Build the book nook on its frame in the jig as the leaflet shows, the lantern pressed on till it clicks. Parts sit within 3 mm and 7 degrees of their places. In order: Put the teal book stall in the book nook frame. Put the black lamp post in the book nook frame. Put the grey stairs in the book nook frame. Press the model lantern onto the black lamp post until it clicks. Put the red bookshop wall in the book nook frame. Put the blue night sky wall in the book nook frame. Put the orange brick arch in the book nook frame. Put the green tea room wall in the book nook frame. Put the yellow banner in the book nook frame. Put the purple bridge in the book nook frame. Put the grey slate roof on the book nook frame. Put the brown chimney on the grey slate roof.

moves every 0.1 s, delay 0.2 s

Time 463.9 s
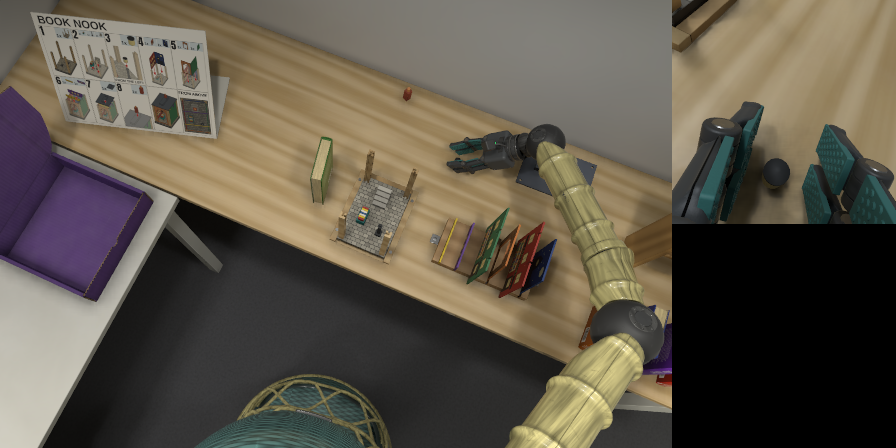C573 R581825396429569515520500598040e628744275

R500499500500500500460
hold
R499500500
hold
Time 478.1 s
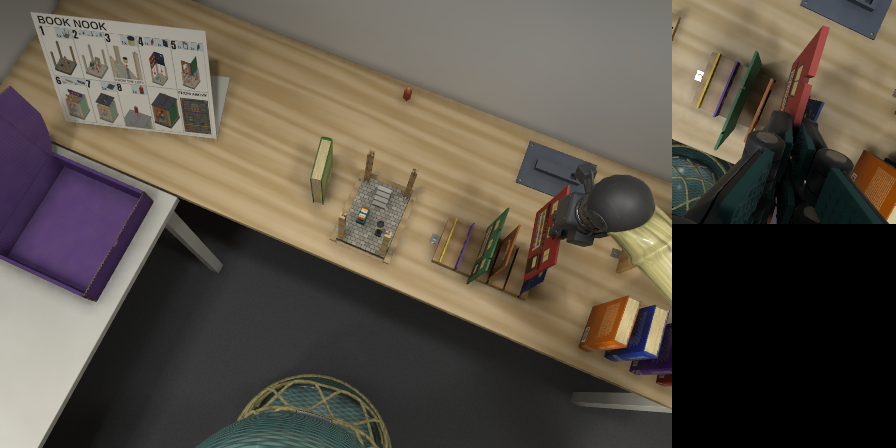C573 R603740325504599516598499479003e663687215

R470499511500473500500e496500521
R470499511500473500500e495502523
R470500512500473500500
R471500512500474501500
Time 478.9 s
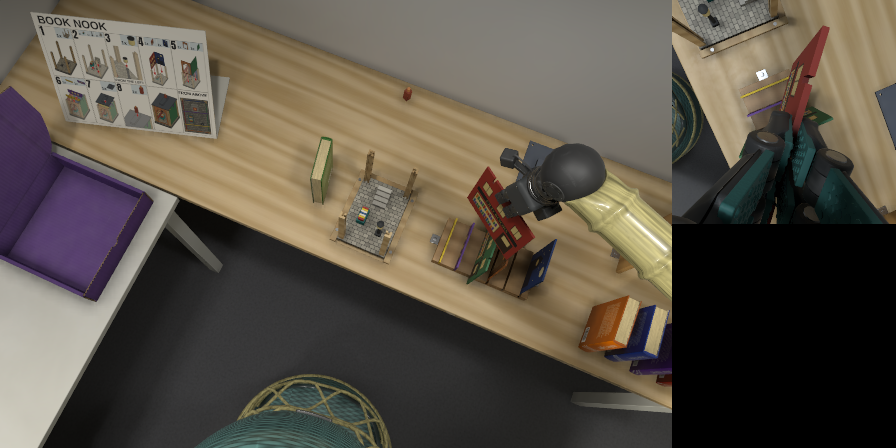C573 R579739336492599514584499554003e658685235

R470499511500474500500e489502528
R471499511500474500500
R471500511500473501500
R470499512500473501500
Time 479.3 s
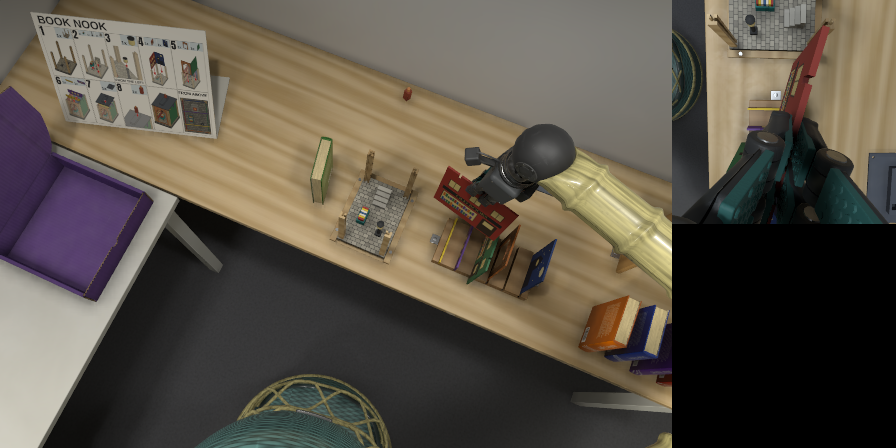C573 R566739341487599509556499583003e653685248

R470500511500474500500
R470500512500474500500
R471500511500473500500e483503529
R471500511501473500500e481504530
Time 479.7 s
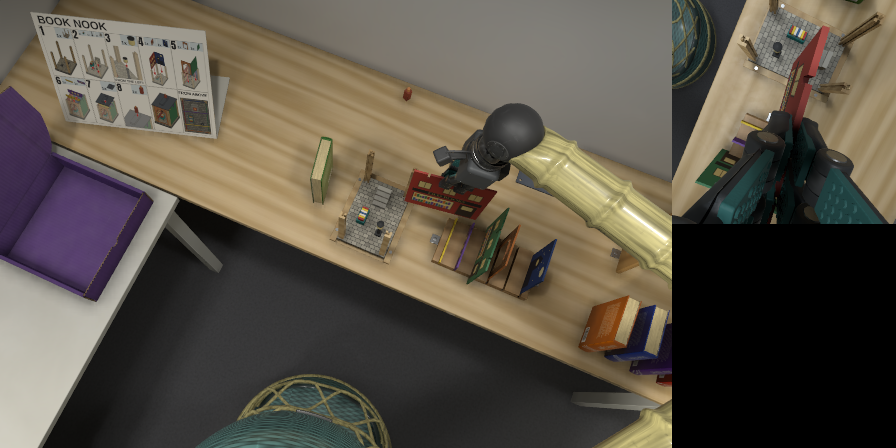C573 R555739345484599504524500597003e648684257

R471500511501474500500e480502529
R471499512500474500500e478501530
R471499511500473500500e477504530
R471499511500474500500
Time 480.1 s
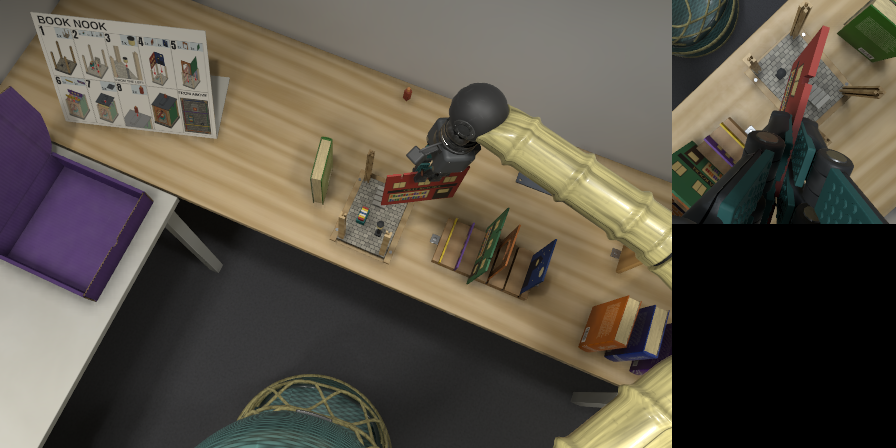C573 R542739351484599497479500598003e637685273

R471500511500474500500
R471500511500474500500
R471500511500474500500
R471500511501474500500
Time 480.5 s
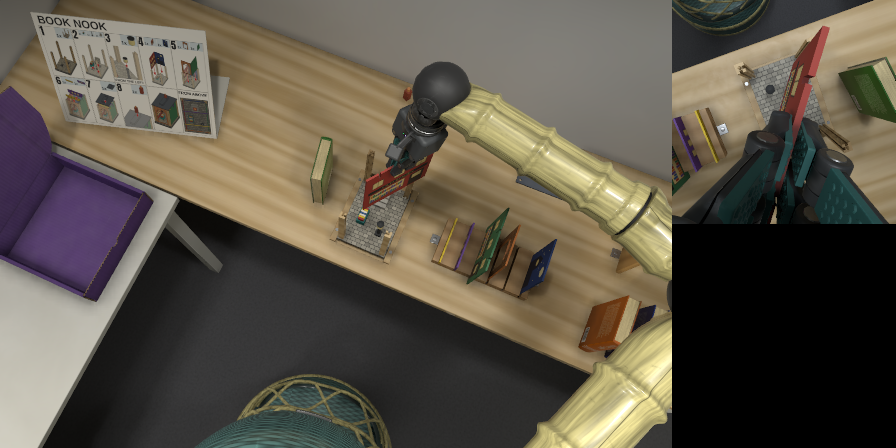C573 R529739356487599490442501582003e627686286

R474502510501476500500
R477503509500479500500
R482504507500483500500
R487505505500487500500e485506512
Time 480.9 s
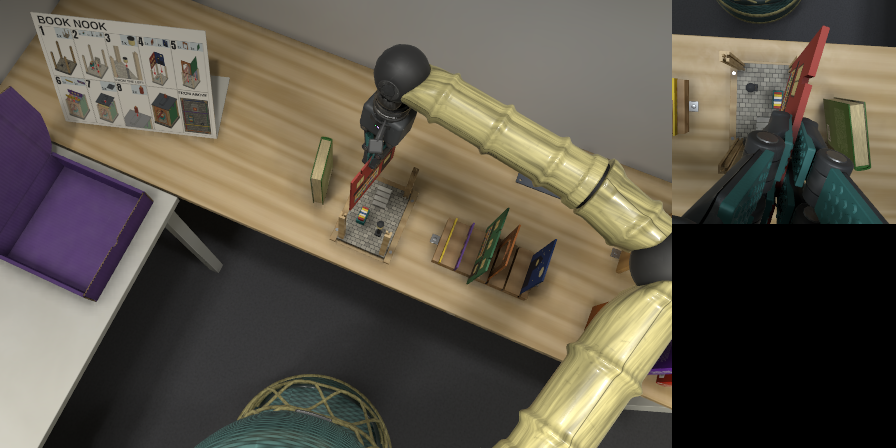C573 R519739361491599486419500558003e618686294

R493504503501493500500
R496503501501497500500
R499502500
hold
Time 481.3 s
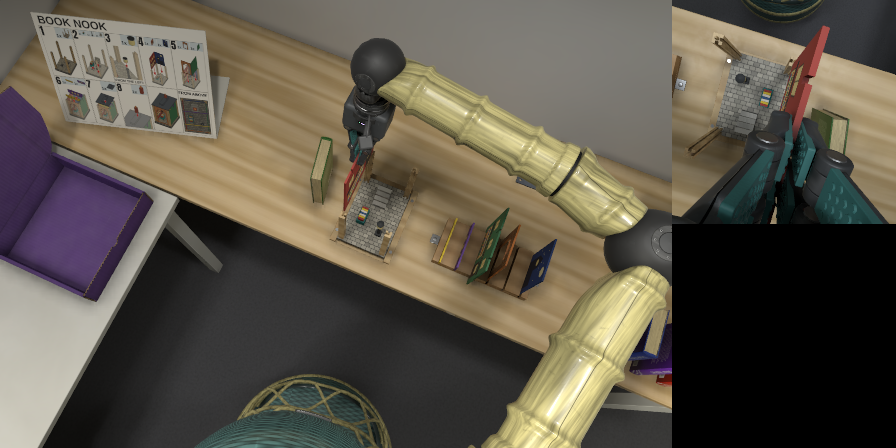C573 R513741363494599485409501541003e612688299

hold
hold
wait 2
R500499499499500500500
hold
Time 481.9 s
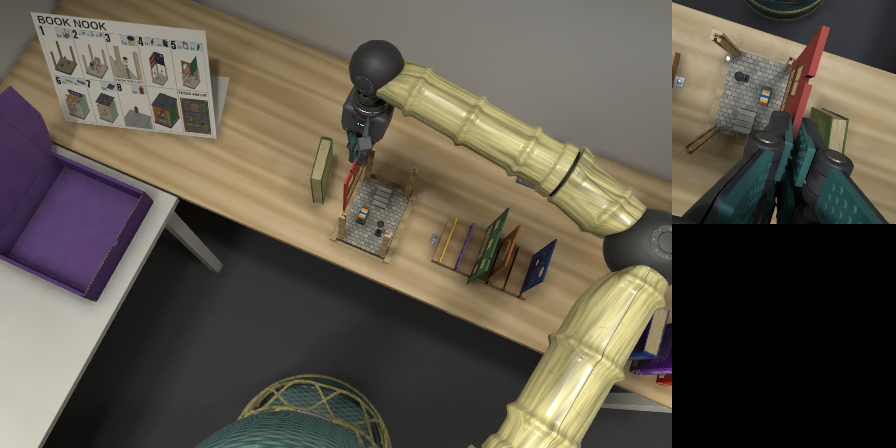C573 R513742363494599485409500541003e612688299

hold
R500500500
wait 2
R500502500
R499504500
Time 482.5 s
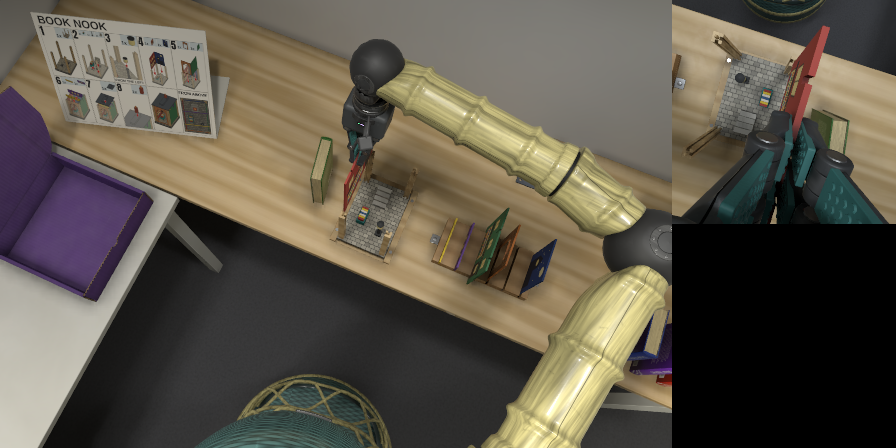C573 R513742363494599484409501541003e612688299

R499505500
R499505500
R500505499
R500504499
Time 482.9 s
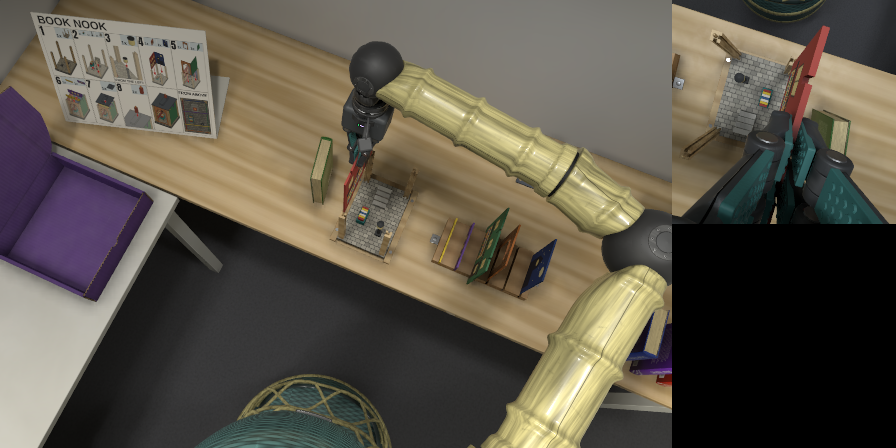C573 R513744363494599484409501541003e612689299

R500504500
R499505500
R499505500
R500504500
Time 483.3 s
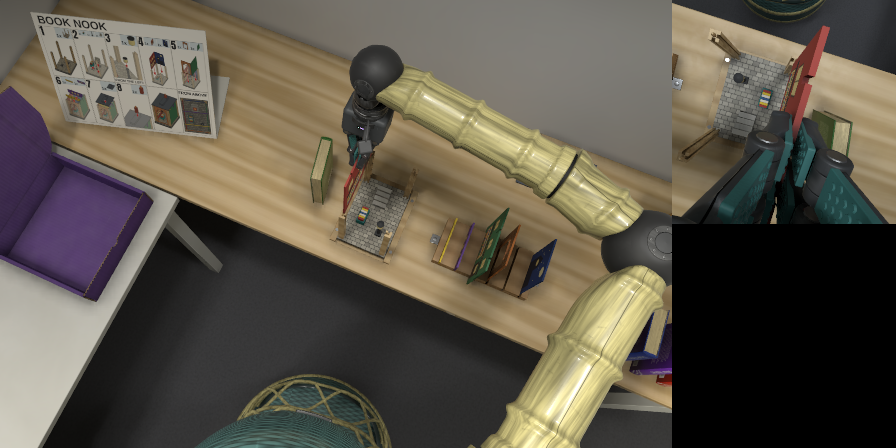C573 R513746363493598484409501541003e612690299

hold
hold
hold
R500503500
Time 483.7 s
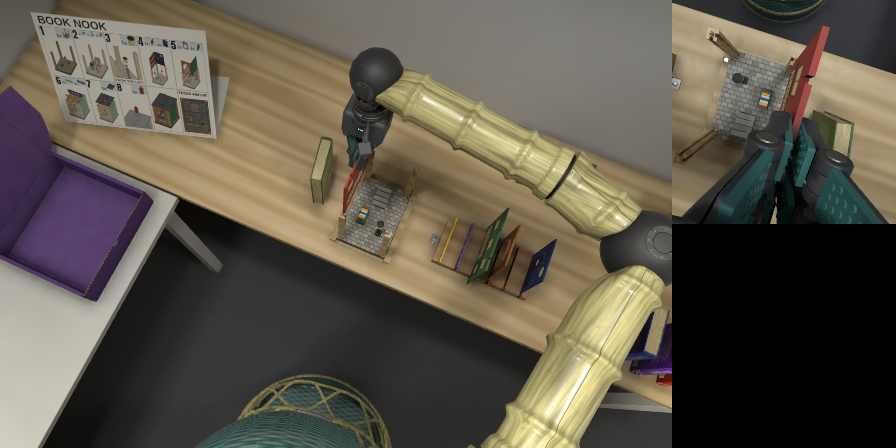C573 R513747363493598484409501541003e612691299

R500507500
R500515500
R500521500
R500528500
R500532500e500519501
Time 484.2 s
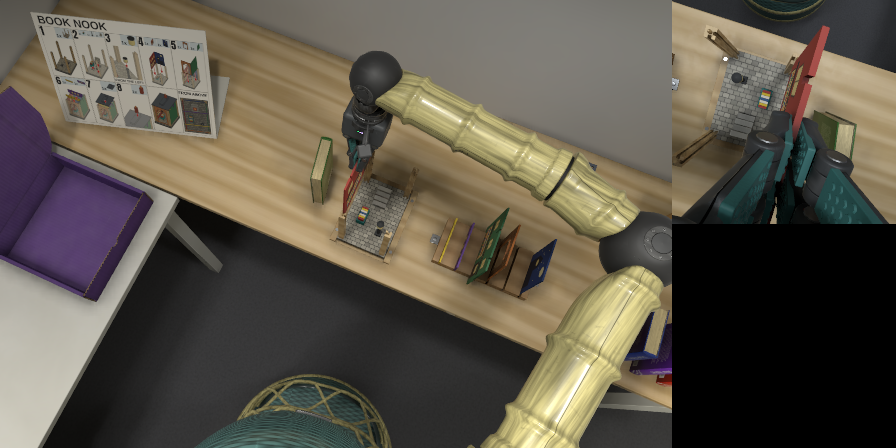C573 R513752363494598484409501541003e612693299

R500534500
R500534500
R500533500
R500533500
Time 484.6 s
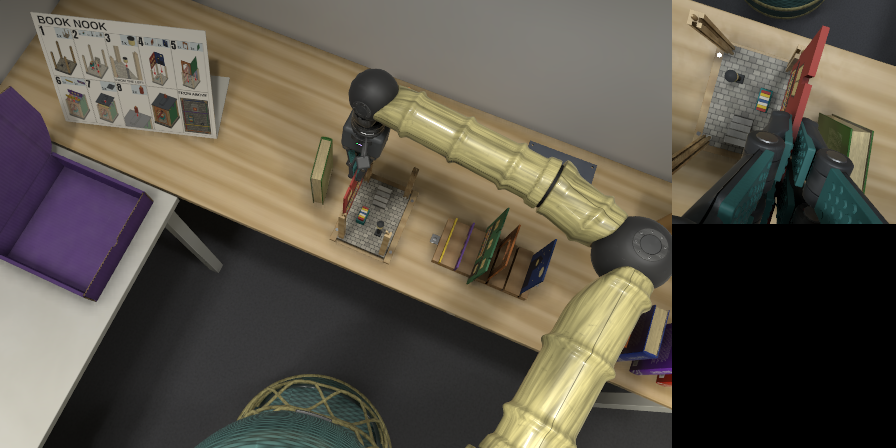C573 R513764363494598484409501541003e612700300

R500532500
R500529500
R501523499e500515499
R501518499
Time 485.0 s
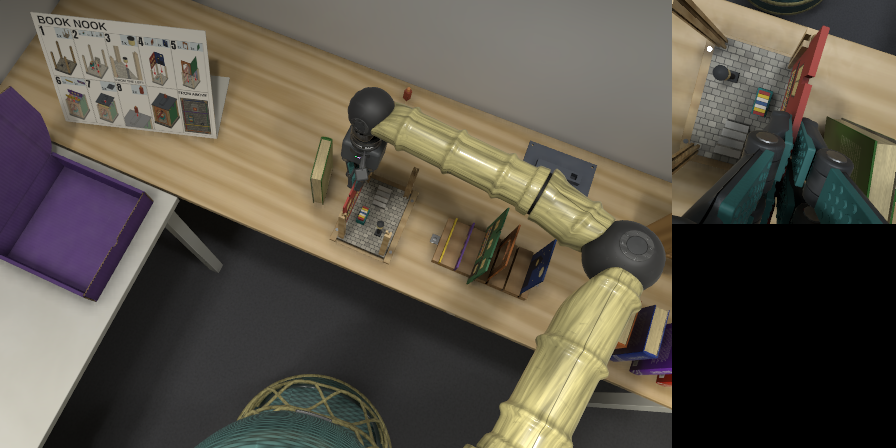C573 R513780363494598484409501541003e611708300

R500513500
R500508500
R500504500
R500502500
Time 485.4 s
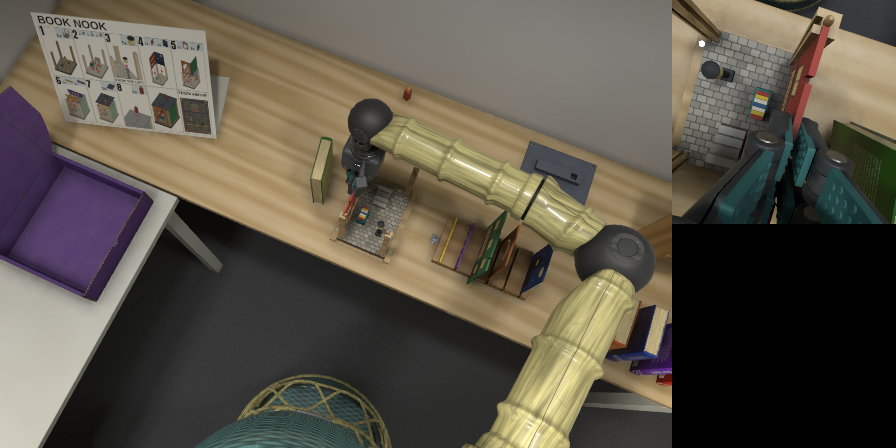C573 R513787363494598484409501541003e611712300

hold
hold
R500500500
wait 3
R500500500500500500510
R500500500500500500509
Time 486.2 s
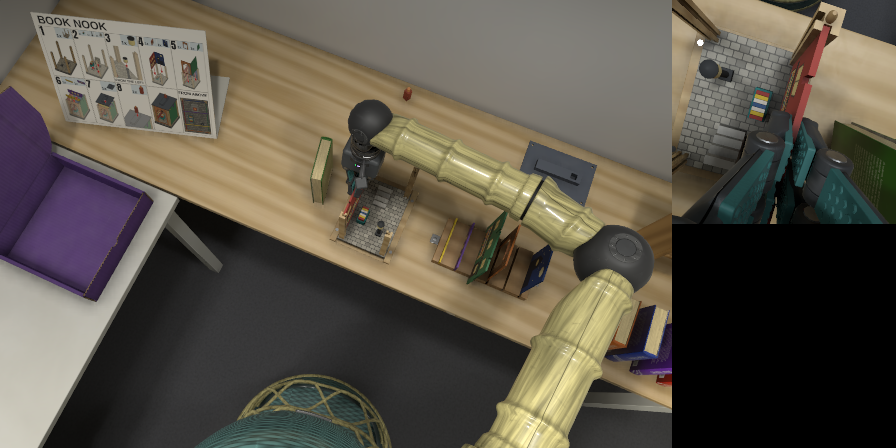C573 R513788363494598484409501541003e611712300

hold
hold
hold
hold
hold
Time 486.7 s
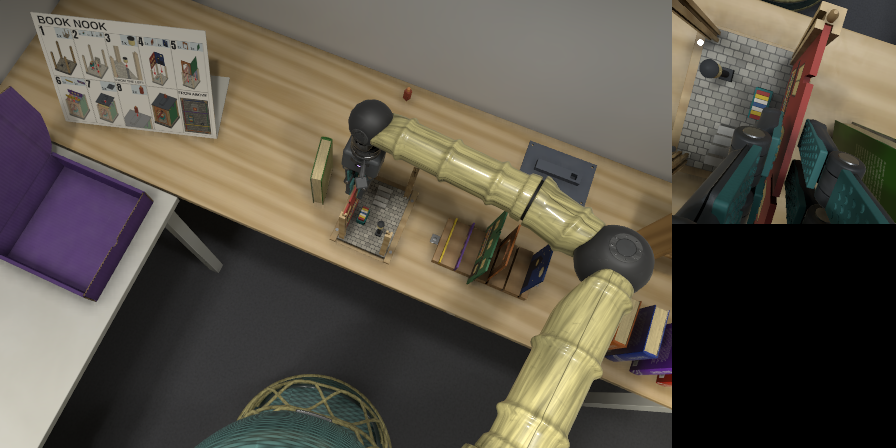C573 R513788363493598484409501541015e611712300

R499495500
R499489499
R501481498500502500500
R504475497500504501500
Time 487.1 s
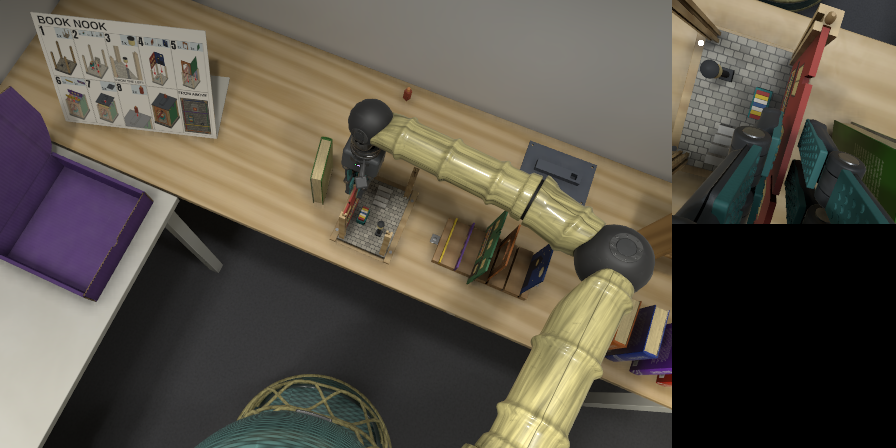C573 R513787363493598484409501541015e611711300

R509473496499508501500
R513475493498512501500
R518482490497517502500
R524491487496521503503e527503477
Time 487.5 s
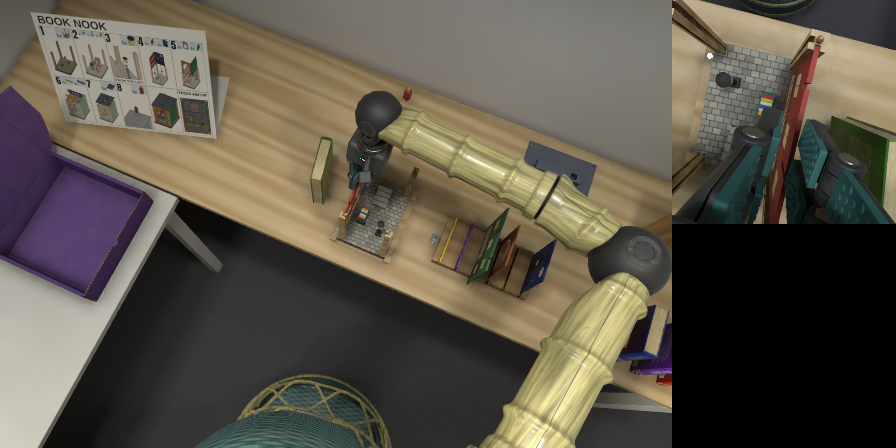C573 R517775361490598484414500551015e616705297

R527497486496524503500
R529500485497526504500
R528501485497526504500
R528500485497526504500
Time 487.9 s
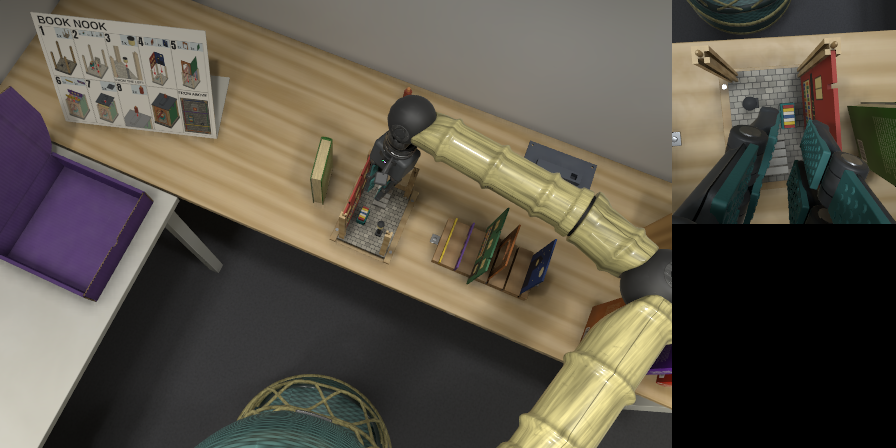C573 R528773355480597485437499577018e629706285

R528500486497526504500
R529501486498526505500e530505460
R529501485499526505500e530508456
R528501485499526505503e528506455
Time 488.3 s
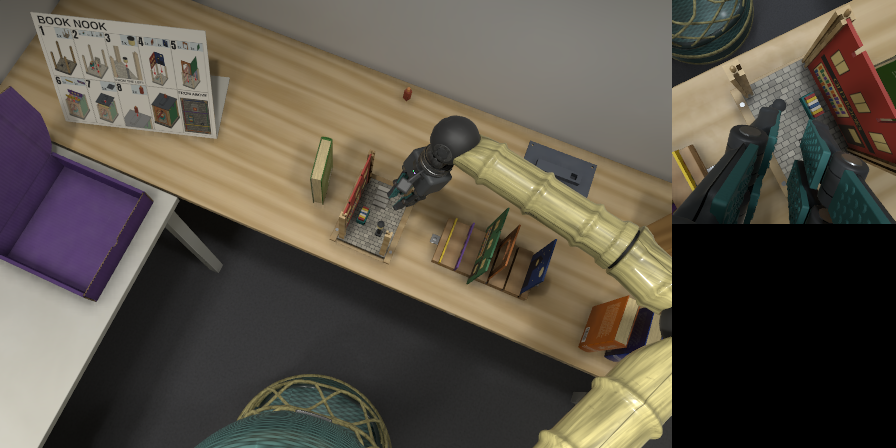C573 R538773349471595490467500594018e639706273

R528500485500526505503
R528501485500526505500
R528501486500526505500
R529501486501526505500
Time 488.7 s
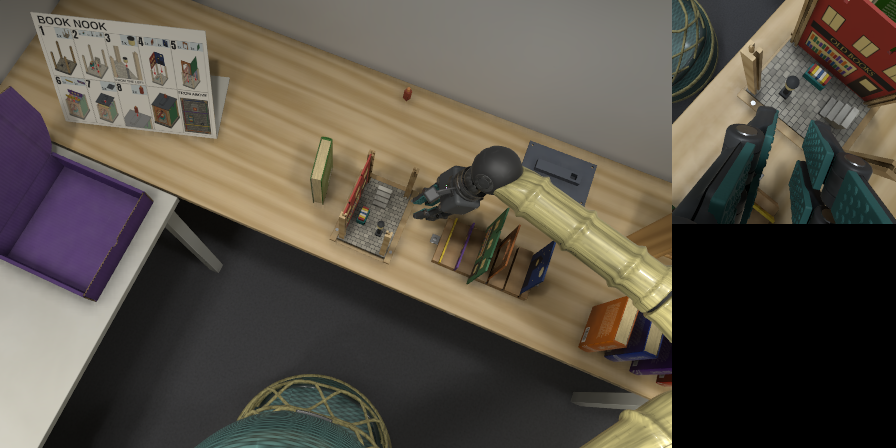C573 R552774342462592505511499599021e653708249

R529501486502525504500
R529500485502526504500
R528500485502526504500e514502451
R528501486503526504500
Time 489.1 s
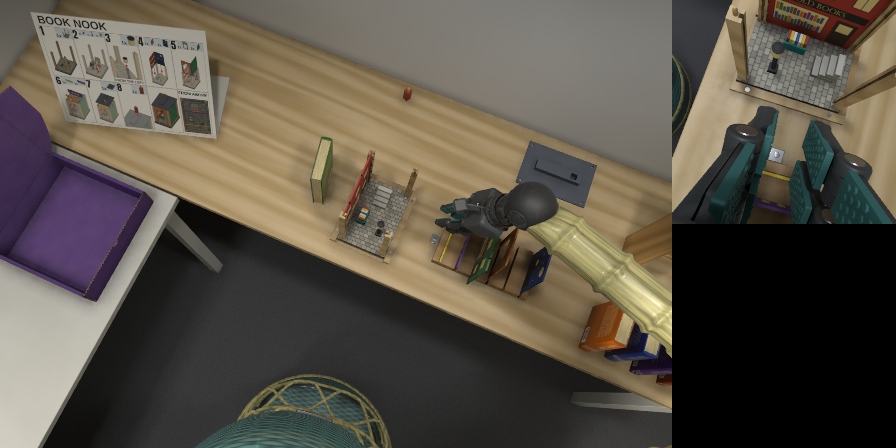C573 R565774336461589523548499588021e661707228

R529501486503526504500
R530499486504526503500
R529500486504526503500
R529500486504525502500
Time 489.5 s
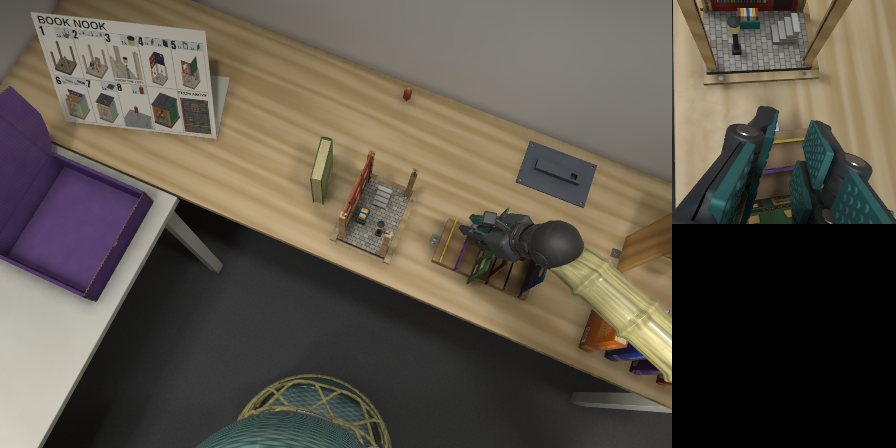C573 R576774330467586539575499566021e664708213

R530500486504526502500
R530500486504526501500
R529500486505526501500
R529500486505526500500
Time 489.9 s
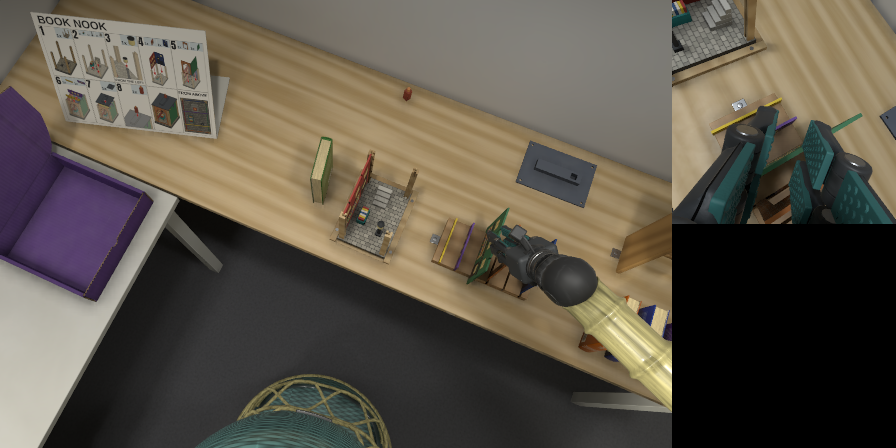C573 R590774324483582554595498532021e665707196

R530501486505526500500
R530501486504526500500
R528503486504525499500
R525505488504523498500
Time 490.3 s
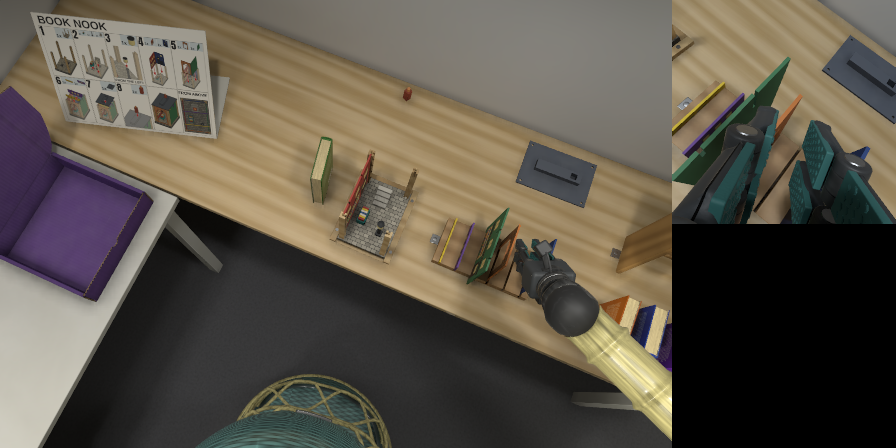C573 R604775317508577563599498489021e665706182

R520508491503518498500
R515509493502513499500
R509509495501508499500
R504507498500505499500
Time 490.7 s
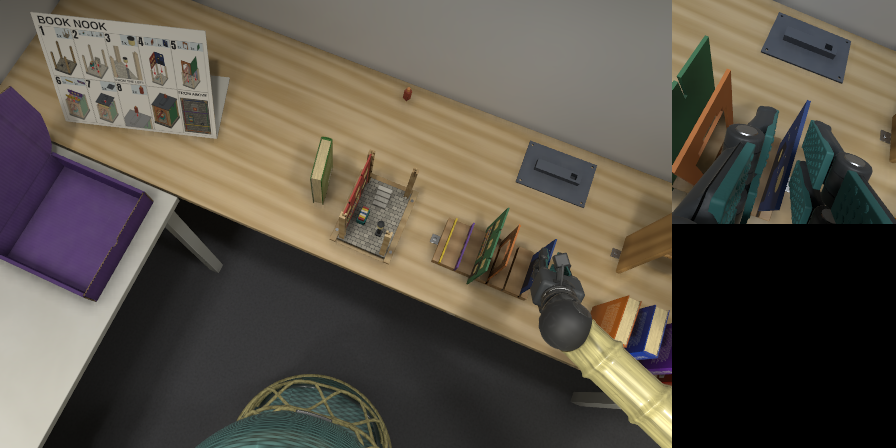C573 R614778312527574562593498463021e664707180

R501504500
hold
hold
hold
